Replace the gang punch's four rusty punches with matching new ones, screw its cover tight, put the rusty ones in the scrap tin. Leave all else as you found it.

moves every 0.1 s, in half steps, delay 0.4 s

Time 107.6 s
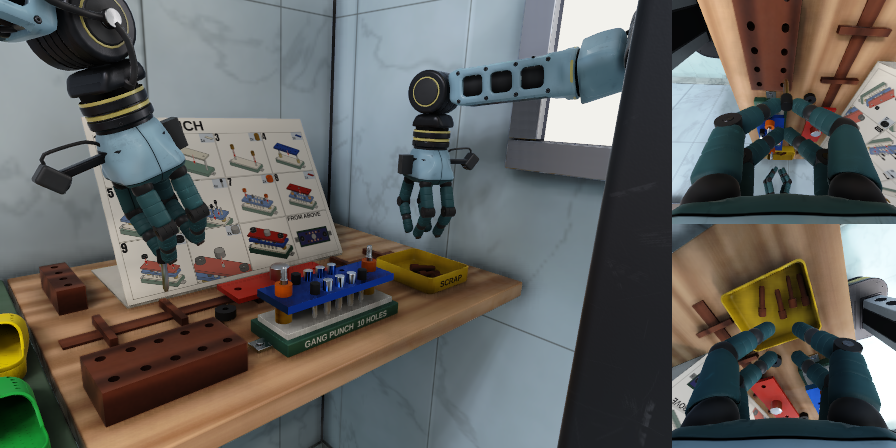C515 R534543438497600500532501405017t519483632i519516631m481516631r481484631e595476390 L458533374524594525429500571007t518514630i519491631m481495630r481505630e411463296

R476494467 L608498590502462499500
L608500590503464501500
L608500590503464501500
R501500497498500501500 L604504587503464501500
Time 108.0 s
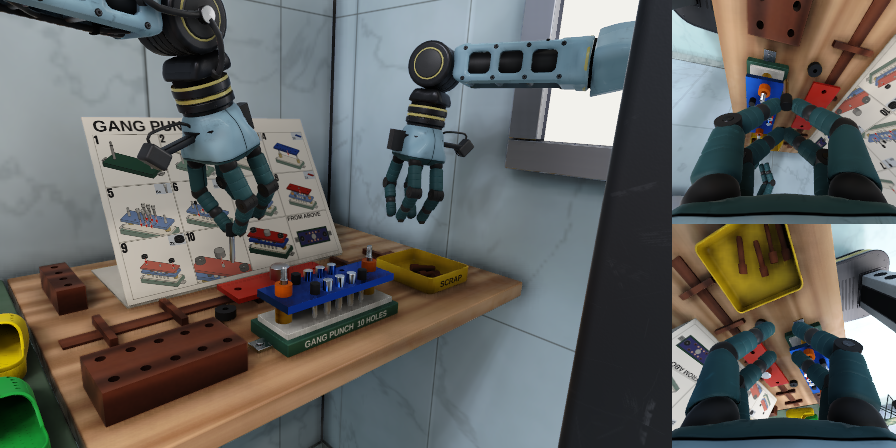C515 R524537426484599495531501405017t519483632i519516631m481516631r481483631e596477385 L474531389519594529417500555007t518514630i519491631m481495630r481505629e422470312

L588522571500470500500
L564542550500478500500e584494553
R498498497 L537554527e551490535
L515552510503494501500e527492519
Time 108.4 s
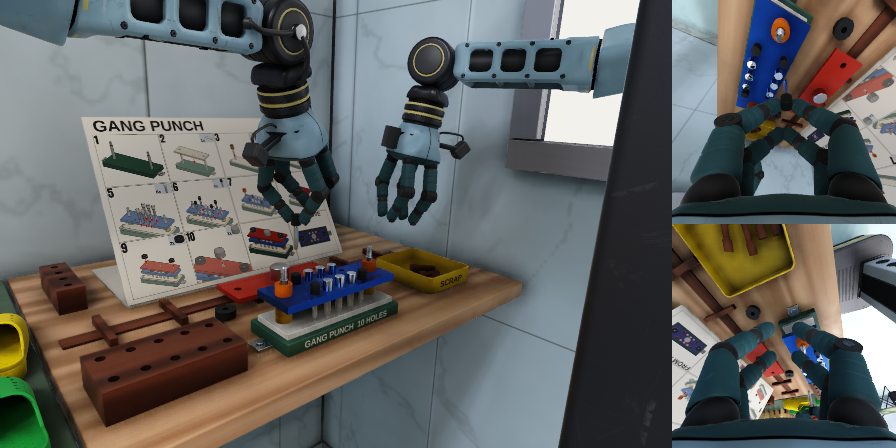C515 R522537424481598494531501405017t519483632i519516631m481516631r481483631e596478384 L491531404513594532407500537007t518514630i519491631m481495630r481505629e440474327

L501536502
hold
Lt500488496i500522488m500518490r500482490
L501502497t500493498i500515493m500511495r500489495
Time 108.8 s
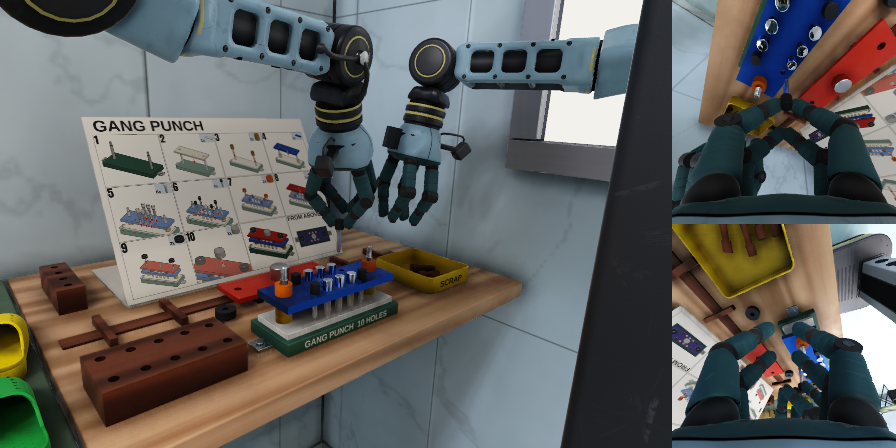C515 R522537424481598494531500405017t519483632i519516631m481516631r481483631e596478384 L502538413509594533403500525007t518514630i519491631m481495630r481505629e451473335

Lt500495499i500512494m500508496r500492496
hold
L500502496
L502506496t500493498i500511495
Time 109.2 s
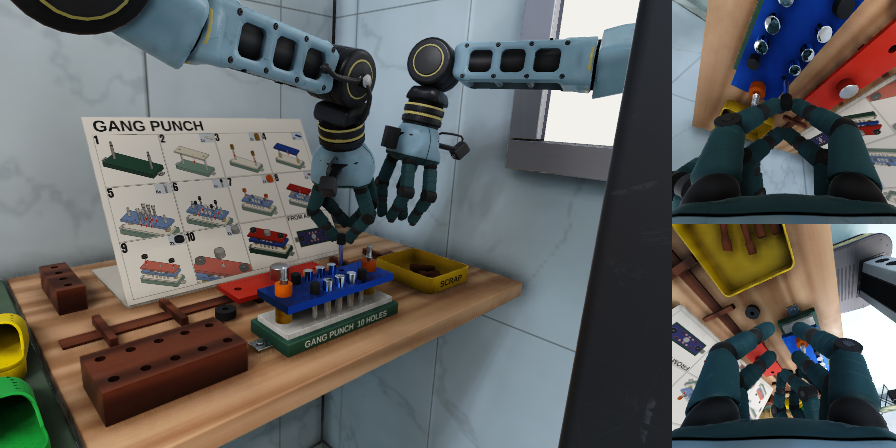C515 R522537424481598494531500405017t519483632i519516631m481516631r481483631e596477384 L502541413508594534403500525007t518514630i519491631m481495630r481505629e452473335

L503512498
L503514498
L501512497
Lt500492497i500512495m500510495r500490496
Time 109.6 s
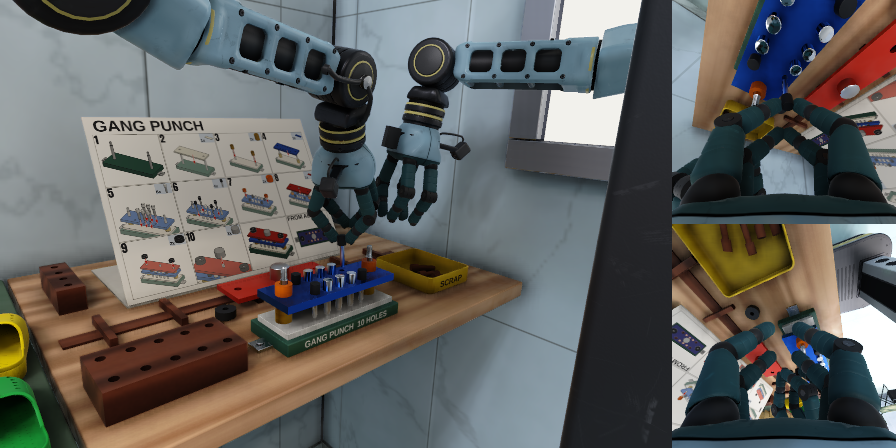C515 R522537424481598494531500405017t519483632i519516631m481516631r481483631e596478384 L502541413508594534403500525008t518515631i519491630m481494630r481506630e452473335

Lt500490496i500514494m500513494r500487494
Lt500488495i500516492m500515492r500485492
L499504498t500487494i500519490m500517490r500483490
Lt500485494i500521489m500520489r500481489
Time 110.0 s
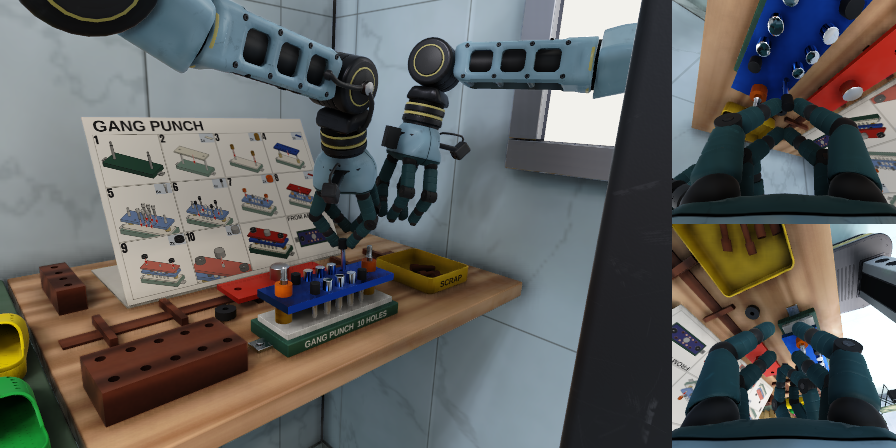C515 R522537424481598494531500405017t519483632i519516631m481516631r481483631e596477384 L502543413508594534403500525008t518515631i519492630m481494630r481506630e453473335

Lt500484493i499523487m500522487r500479487
hold
Lt500487495i499520490m500518490r500482490
L501494497t500492497i499513494m500511494r500489495
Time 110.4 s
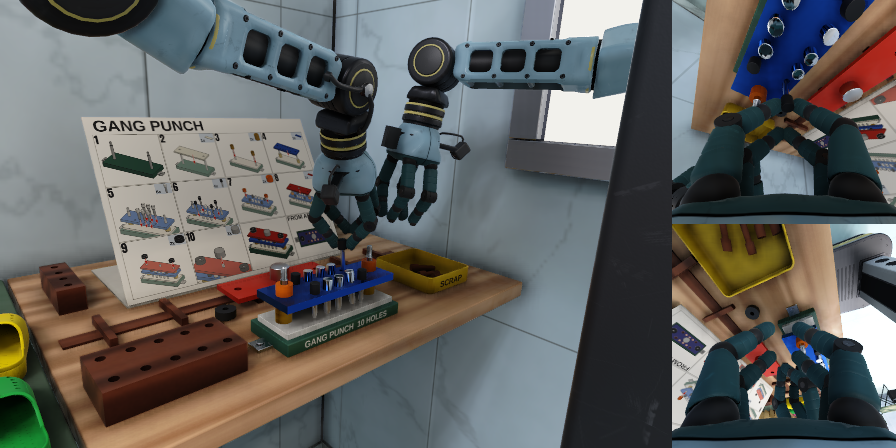C515 R522537424481598494531500405017t519483632i519516631m481516631r481483631e596478384 L502544413508594534403500525007t518515630i519492630m481495630r481505630e453473335

L500490496t500493498i499510496m500508496r500492496
L500488496i499510496
L500488496i499511495
L498490497i499511495
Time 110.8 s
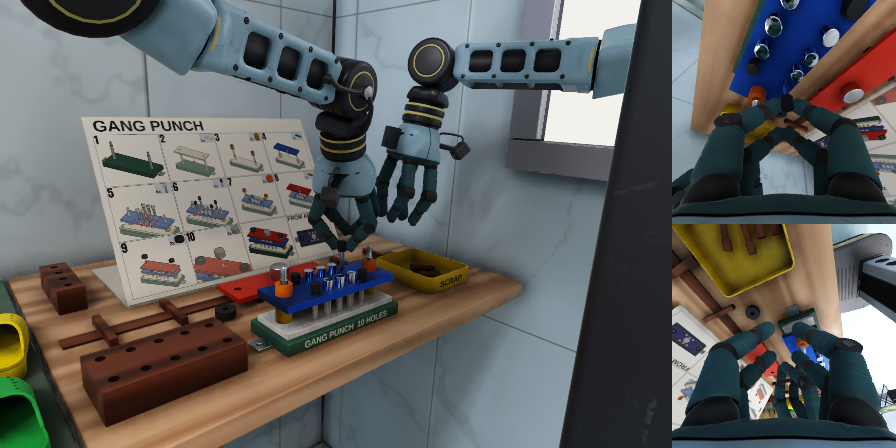C515 R522537424481598494531500405017t519483632i519516631m481516631r481483631e596478384 L502544413508594534403500525007t518515630i519492630m481495630r481505630e453474335

hold
hold
hold
hold
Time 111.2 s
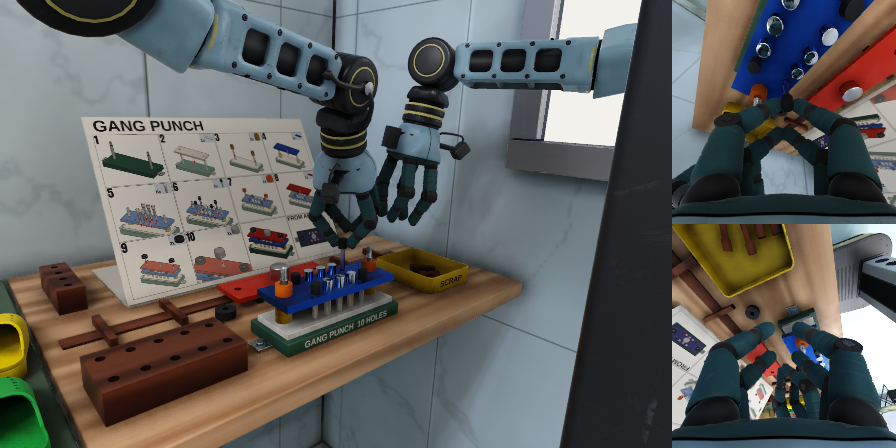C515 R522537424481598494531500405017t519483632i519516631m481516631r481483631e596477384 L502543413508594534403500525008t518515631i519491630m481494630r481506630e453473335

hold
hold
L500498496
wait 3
L498504497
L499508498
L499510498
L501510497
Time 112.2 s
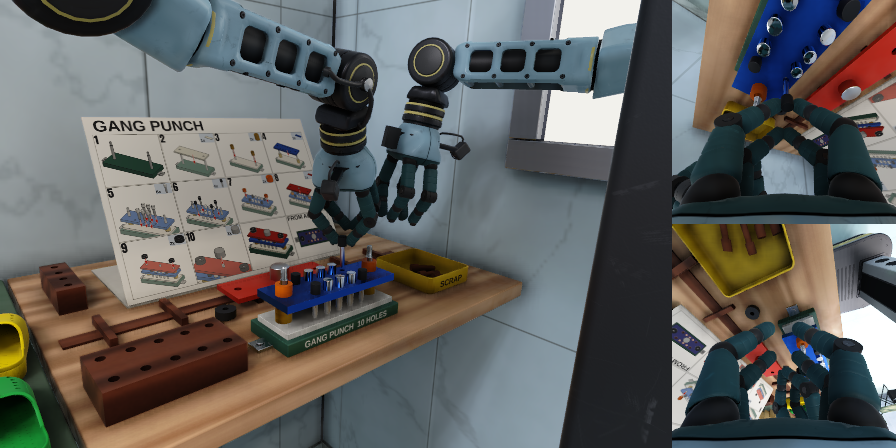C515 R522537424481598494531500405017t519483632i519516631m481516631r481483631e596478384 L502542413508594534403500525008t518515631i519491630m481494630r481506630e452473334

Li499511495
Li499511495
Li499511495
Li499511495
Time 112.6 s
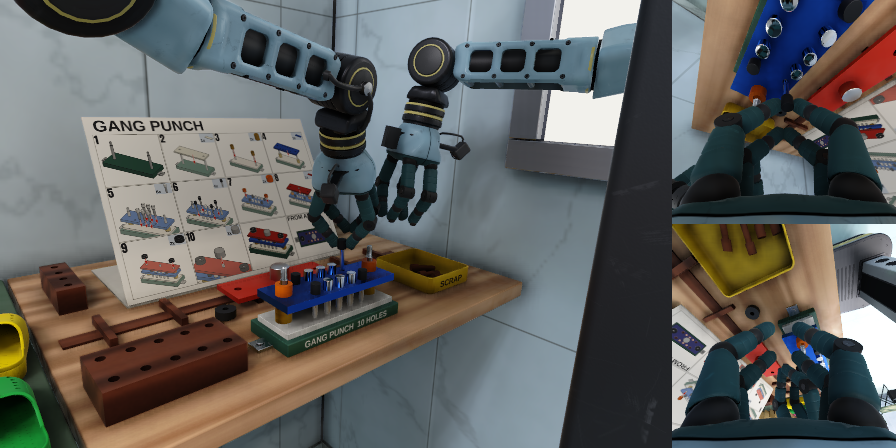C515 R522537424481598494531500405017t519483632i519516631m481516631r481483631e596477384 L502543413508594534403500525008t518515631i519491630m481494630r481506630e453474334

Li499511495
Li499511495
L499504498t501488495i499518491m500516491r500484492
L498510497t501482492i499526485m500524485r500477486
L500520496i499526484r500476485
L500526496t500482492i499526484m500524485
L501530497i499526484
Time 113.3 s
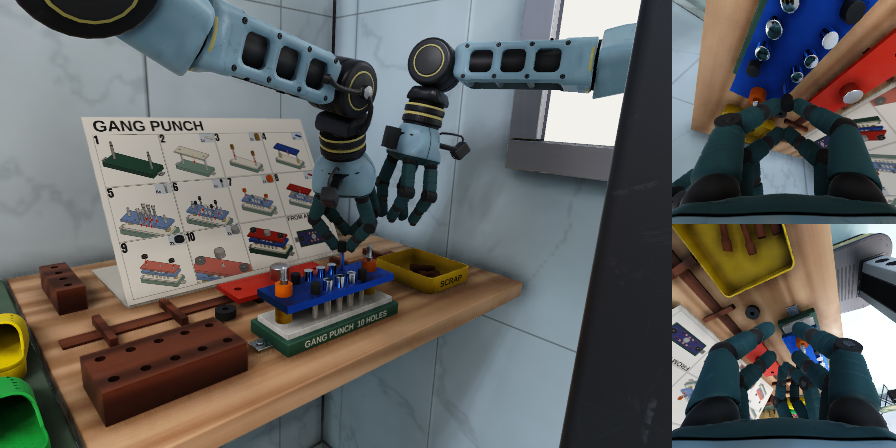C515 R522537424481598494531500405017t519483632i519516631m481516631r481483631e596478384 L502544413508594534403500525008t518515631i519491630m481494630r481506630e453474334

L501528497i499526485e511498507
L498522497t500491496i499514493m500513493r500487493e507496508
L498514497t501500500i500499500m500499500r500499500
Lt500502500i500498500m500498500r500502500
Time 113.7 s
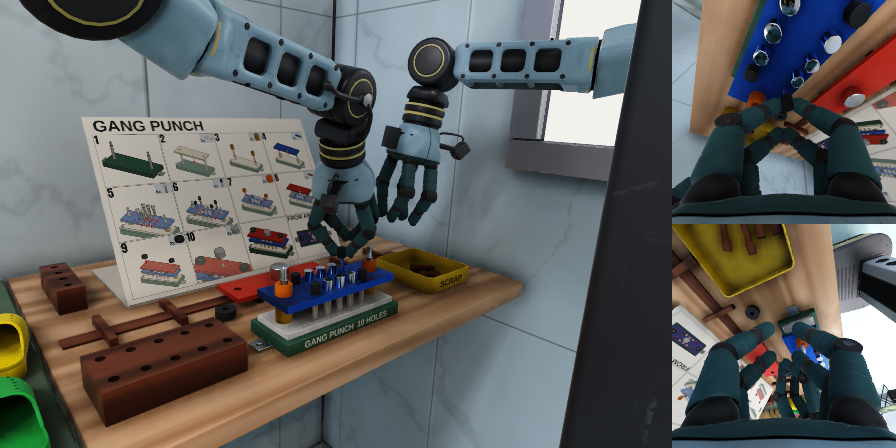C515 R522537424481598494531500405017t519483632i519516631m481516631r481483631e596478384 L502547413509594534403500525006t519514631i519492630m481495630r481505630e455474334

Lt500504500i500497500m500497500r500504500
L498494497
L498480497
R492498498500498500500t500489500i500512501m500512500r500489500 L499454498t500505500i500493500m500491500r500509500
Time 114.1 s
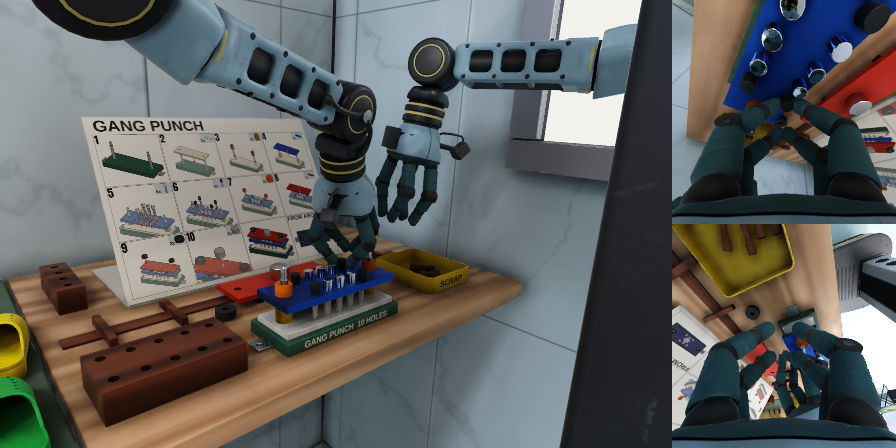C515 R522537424481598494531500405017t519483632i519516631m481516631r481483631e596478384 L502551413508594534403500525009t519515631i519490631m481493630r481506630e456474335

R478498499501494497500t500477500i500524501m500524500r500477500 L498426497t500501501m500490501r500510501
R453500499501488495500t500472499i500529500m500529500r500471499 L481416488496506500500i500494501
R422500502504482491500t500479499r500478499 L452424473490518503500r500505501
R395500503506476487500 L421446456484528505500
